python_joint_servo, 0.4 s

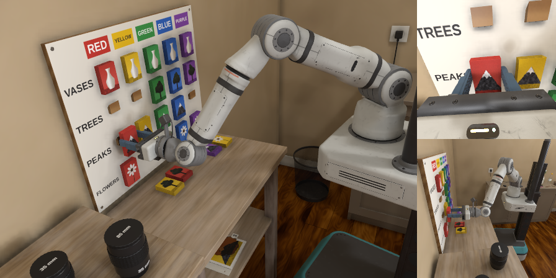R joints -58 57 87 53 -67 -28, 602 553 981, 98 18 1, 18 -98 0, 55. Torso joints 500. Camera -200 1028 1436, 62 -63 -47, -74 -66 -9
arm.servo_j([-1.009, 0.996, 1.516, 0.925, -1.167, -0.492])
arm.gripper.move(0.055)
torso.move(0.500)

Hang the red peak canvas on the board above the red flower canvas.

arm.servo_j([-0.984, 1.020, 1.459, 0.911, -1.133, -0.511])
arm.gripper.move(0.054)
